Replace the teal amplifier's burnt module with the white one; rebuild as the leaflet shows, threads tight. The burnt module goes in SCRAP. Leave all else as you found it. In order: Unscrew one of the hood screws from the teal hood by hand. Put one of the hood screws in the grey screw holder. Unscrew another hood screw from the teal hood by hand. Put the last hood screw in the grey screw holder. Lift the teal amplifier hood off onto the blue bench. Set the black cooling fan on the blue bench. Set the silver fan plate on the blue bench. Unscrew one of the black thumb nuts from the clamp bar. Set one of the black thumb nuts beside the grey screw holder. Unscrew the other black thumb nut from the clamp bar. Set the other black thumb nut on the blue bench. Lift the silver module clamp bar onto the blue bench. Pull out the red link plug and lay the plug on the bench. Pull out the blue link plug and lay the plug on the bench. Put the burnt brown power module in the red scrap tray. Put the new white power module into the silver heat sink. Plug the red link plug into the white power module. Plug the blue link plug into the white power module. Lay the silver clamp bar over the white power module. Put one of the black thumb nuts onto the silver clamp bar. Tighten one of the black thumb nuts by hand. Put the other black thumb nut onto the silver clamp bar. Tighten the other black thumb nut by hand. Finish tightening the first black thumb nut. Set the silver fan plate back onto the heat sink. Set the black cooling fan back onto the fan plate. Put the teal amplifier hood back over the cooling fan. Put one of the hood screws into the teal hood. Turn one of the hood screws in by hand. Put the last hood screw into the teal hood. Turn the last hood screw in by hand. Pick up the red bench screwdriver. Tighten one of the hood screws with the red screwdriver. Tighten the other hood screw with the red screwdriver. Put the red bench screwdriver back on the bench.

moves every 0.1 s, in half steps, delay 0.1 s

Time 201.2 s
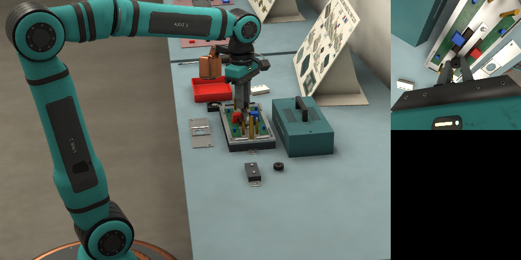C526 R522685658500600500450500414022

R499498497500388500500
R499498497500430500500
hold
hold
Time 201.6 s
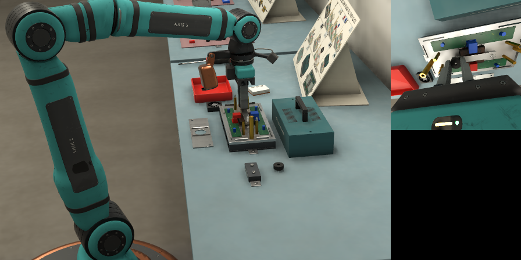C526 R522685658500600500516500401022

hold
R501498498500500500512
hold
hold
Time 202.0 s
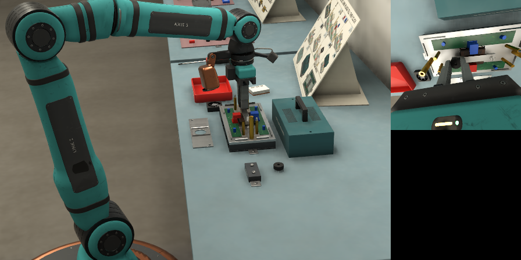C526 R522685658500600500519500402026

R498498499
R496498500498508499500
R497498501500548500500
R498498499500592500500
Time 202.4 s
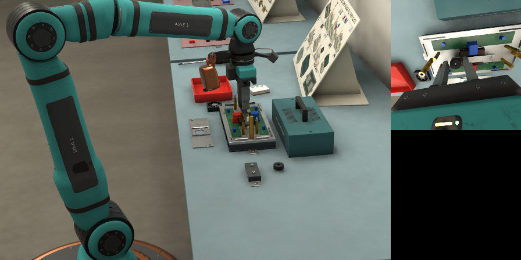C526 R522685658500600500519500402034

R498498499500624500500
R498498499500636500500
R498498499501638498500
R498498499501638498500
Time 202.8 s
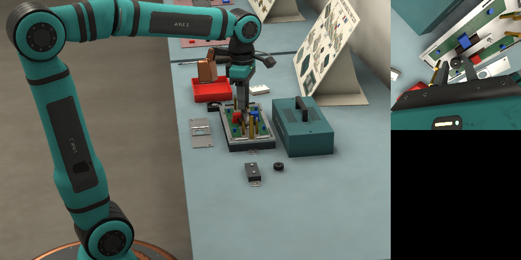C526 R522685658500600500458500409034

R498498499501638498500
R498498499500638500500
R498498499500638500500
R498498499500636500500
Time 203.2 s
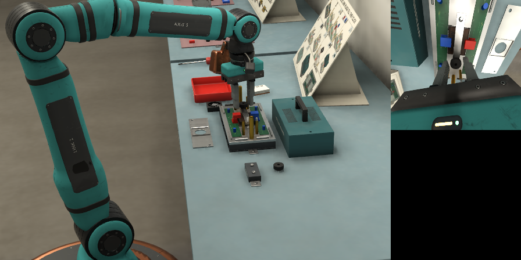C526 R522685658500600500405500470034

R498498499501636498500
R498498499501638498500
R498498499501638498500
R498498499501638498500
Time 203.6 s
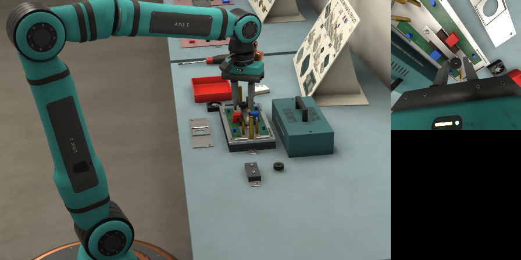C526 R522685658500600500413500549034

R498498499500638500500
R498498499500638500500
R498498499500638500500
R498498499501636498500
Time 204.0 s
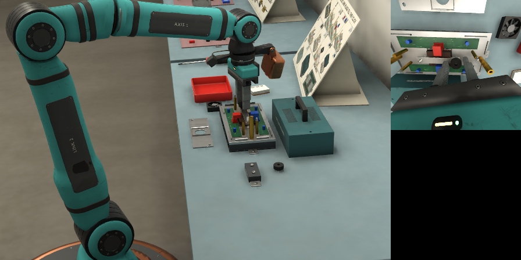C526 R522685658500600500478500597034

R498498499500636500500
R498498499500636500500
R498498499500638500500
R498498499498638499500
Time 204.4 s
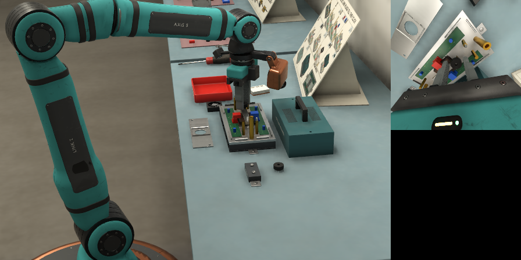C526 R522685658500600501556500583034

R498498499498638499500
R500498500500630500500
R500498500500592500500
hold
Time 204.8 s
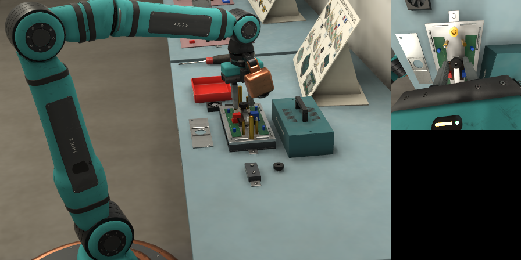C526 R522686658500600500599500515034

hold
R498498499500502500500
hold
R498498499500500500466
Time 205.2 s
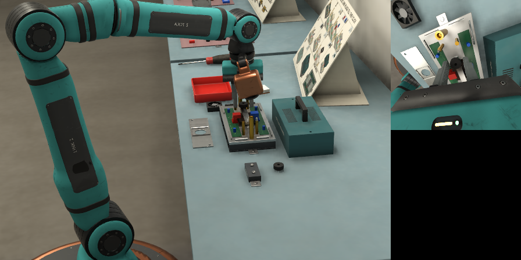C526 R522685658500600500600500495034

hold
R498498499
hold
R498498499500476500500
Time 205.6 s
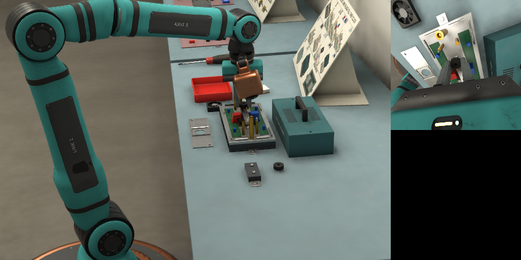C526 R522685658500600500600500494024

R498498499500432500500
R498498499500390500500
R498498499500368500500
R498498499500362500500
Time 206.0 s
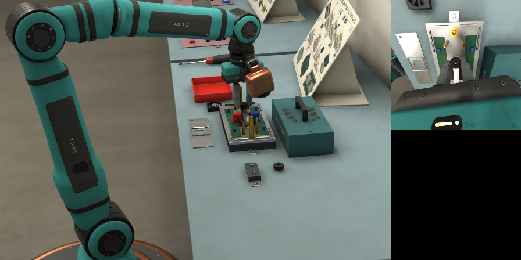C526 R522685658500600500593500536024

R498498499500362500500
R498498499500362500500
R498498499500362500500
R498498499500362500500
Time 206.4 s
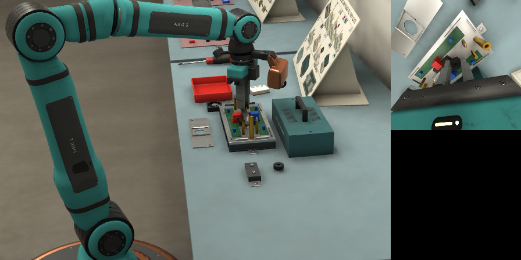C526 R522685658500600500537500593024

R498498499500362500500
R498498499498364499500
R496498498498364499500
R496498498498362499500
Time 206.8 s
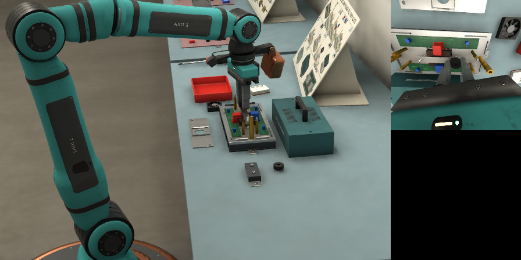C526 R522685658500600500457500590024

R496498498500362500500
R499498497499362502500
R499498497499362502500
R499498497498362499500
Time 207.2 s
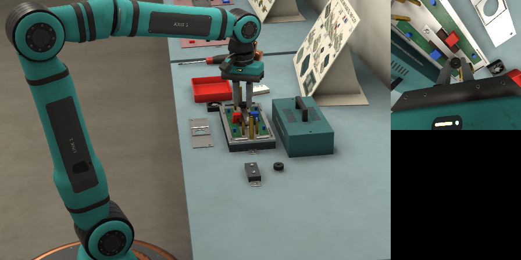C526 R522685658500600500404500530023

R499498497498362499500
R499498497498362499500
R499498497500362500500
R499498497500362500500
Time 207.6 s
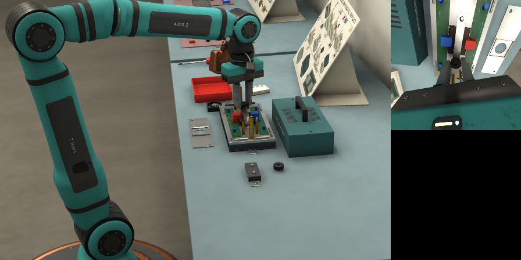C526 R522685658500600500414500449023

R499498497498364499500
R499498497498364499500
R499498497498362499500
R499498497498386499500
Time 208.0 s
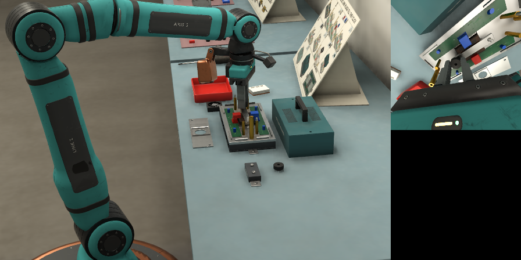C526 R522685658500600501478501402023

R499498497498430499500
hold
hold
hold
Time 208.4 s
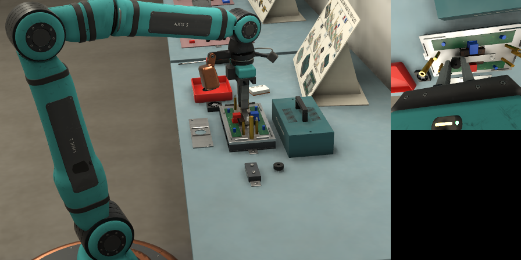C526 R522685658500600500519500402023

R498498499500500500511
hold
hold
hold
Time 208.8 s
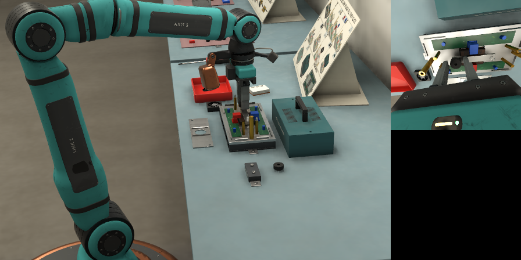C526 R522685658500600501519501402034

R498498499498508499500
R498498499498546499500
R498498499500590500500
R498498499500624500500
R499498497500636500500
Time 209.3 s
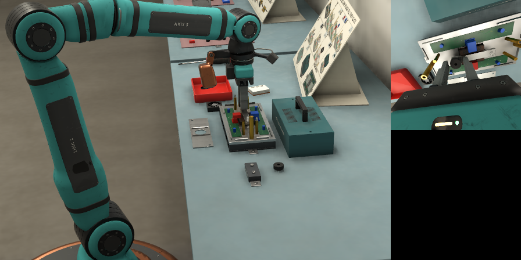C526 R522685658500600500497500400034

R499498497500638500500
R498498499501638498500
R498498499501638498500
R498498499501638498500
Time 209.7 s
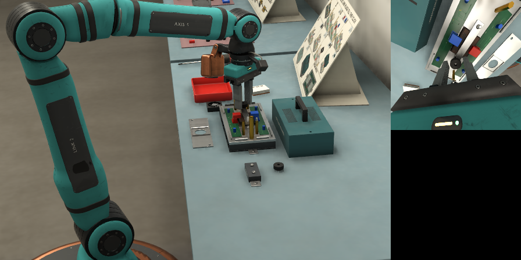C526 R522685658500600500425500434034

R498498499500638500500
R498498499500638500500
R498498499501638498500
R498498499501638498500
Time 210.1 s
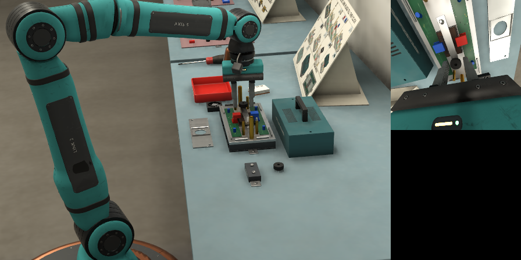C526 R522685658500600499401500510034

R498498499501638498500
R498498499501638498500
R500498500500638500500
R498496499500636500500
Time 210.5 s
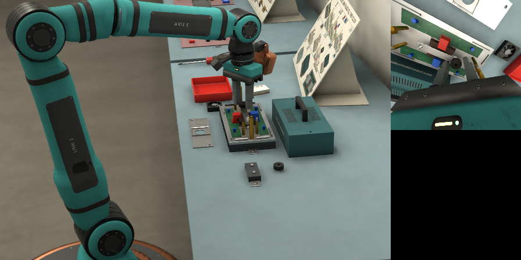C526 R522685658500600500440500580034

R498498499500636500500
R498498499501636498500
R498498499498638499500
R498498499500638500500
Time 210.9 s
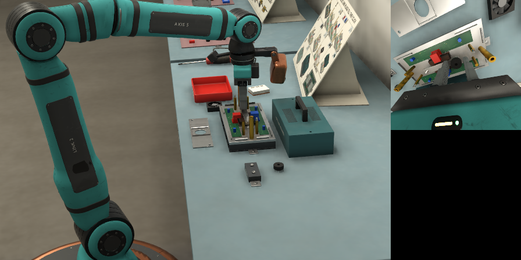C526 R522685658500600500518500598034

R498498499500638500500
R498498499500638500500
R498498499500638500500
R500498500500630500500
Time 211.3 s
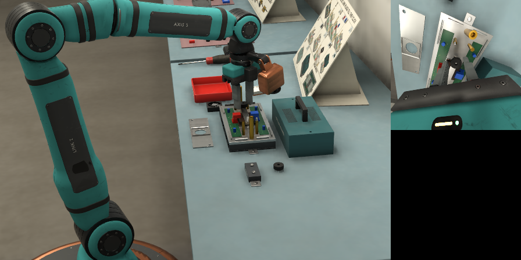C526 R522685658500600501585500553034

R500498500500592500500
hold
hold
hold
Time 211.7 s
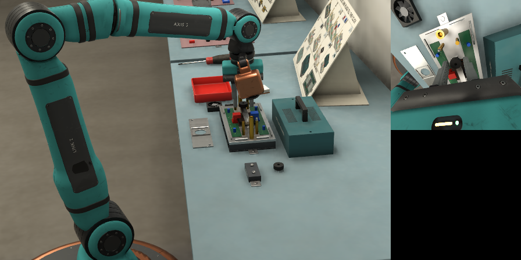C526 R522685658500600500600500495034

hold
R498498499500500500466
hold
hold
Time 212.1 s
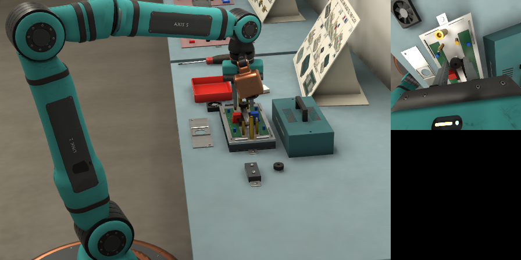C526 R522685658500600500600500495025

R498498499
R498498499500476500500
R498498499500432500500
R498498499500390500500
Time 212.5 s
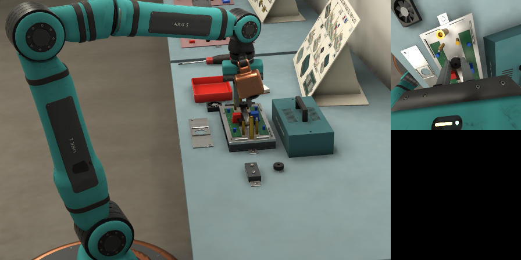C526 R522685658500600500600500501024

R498498499500368500500
R498498499500362500500
R498498499500362500500
R498498499500362500500
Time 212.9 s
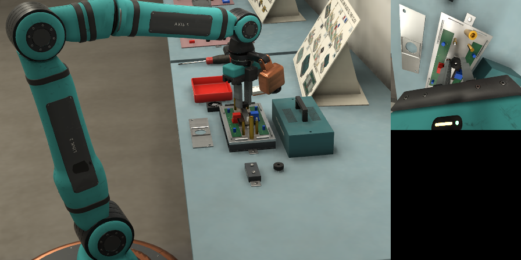C526 R522685658500600500571500570024

R498498499500362500500
R498498499500362500500
R498498499500362500500
R496498498500364500500
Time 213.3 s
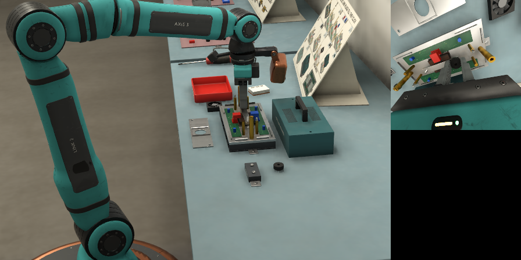C526 R522685658500600500496500600024

R496498498500364500500
R496498498500362500500
R496498498500362500500
R497498497500362500500
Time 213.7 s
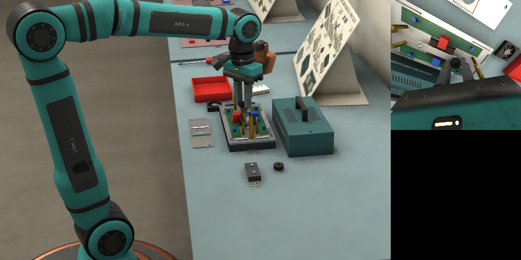C526 R522685658500600500424500565024

R499498497500362500500
R499498497500362500500
R499498497500362500500
R499498497500362500500
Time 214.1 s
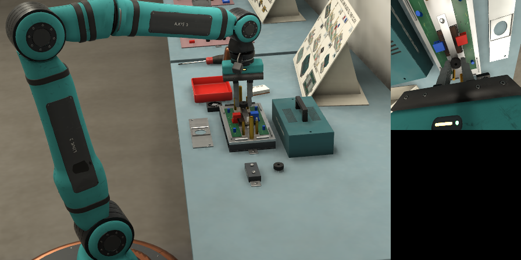C526 R522685658500600500401500488024

R499498497500362500500
R499498497500364500500
R499498497500364500500
R499498497500362500500
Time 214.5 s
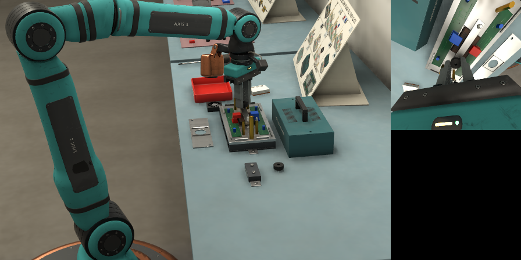C526 R522685658500600500441500419024

R499498497500362500500
R499498497500386500500
R499498497500432500500
hold
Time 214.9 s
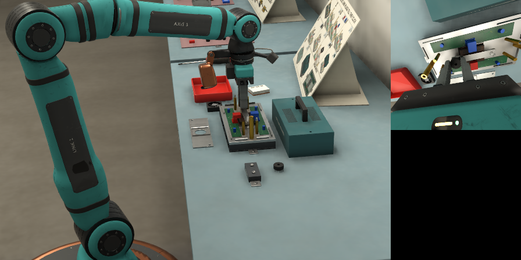C526 R522685658500600500513500401024

hold
R498498499500500500500
hold
R498498499500500500510
hold
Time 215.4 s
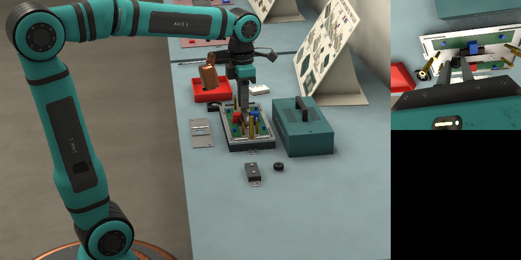C526 R522685658500600500519500402024

hold
hold
R500498500500524500500
R500498500500568500500
R498498499500610500500
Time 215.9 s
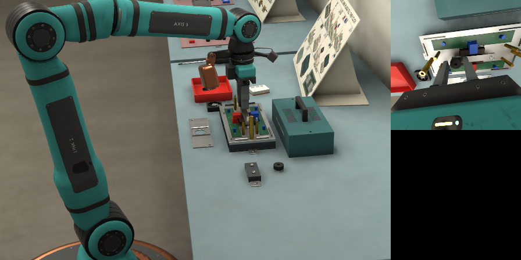C526 R522685658500600500517500401034

R498498499501632498500
R499498497501638498500
R499498497501638498500
R498498499500638500500
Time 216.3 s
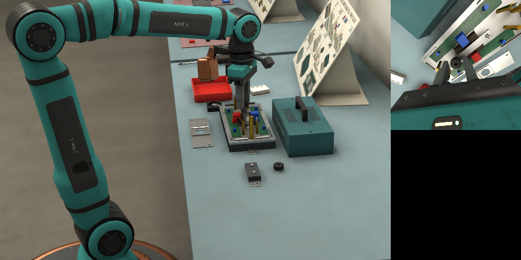C526 R522685658500600500449500414034

R498498499500638500500
R498498499500638500500
R498498499501638498500
R498498499501638498500
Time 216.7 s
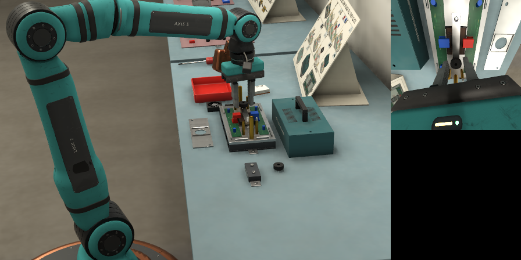C526 R522685658500600499402500480034

R498498499501638498500
R498498499501638498500
R498498499501638498500
R498498499501638498500
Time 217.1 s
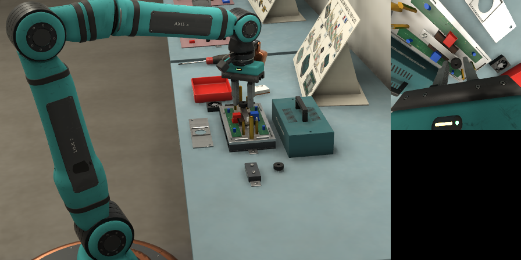C526 R522685658500600500419500558034

R498498499500638500500
R498498499500638500500
R498498499500638500500
R498498499501636498500
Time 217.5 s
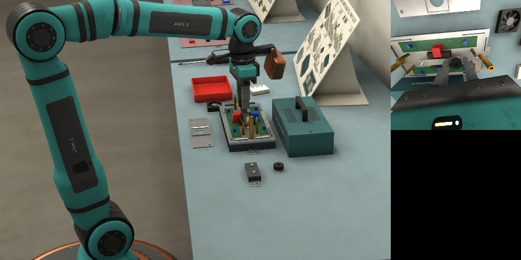C526 R522685658500600500488500599034

R498498499501636498500
R498498499500638500500
R498498499500638500500
R498498499500638500500
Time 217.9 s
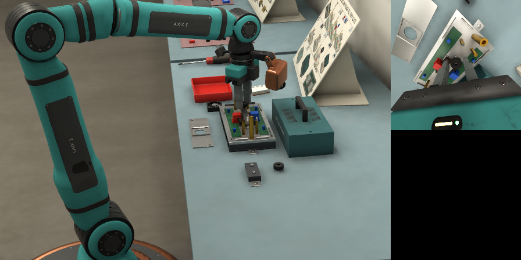C526 R522685658500600500565499576034

R498498499500638500500
R498498499500638500500
R500498500499638502500
R500498500499612502500
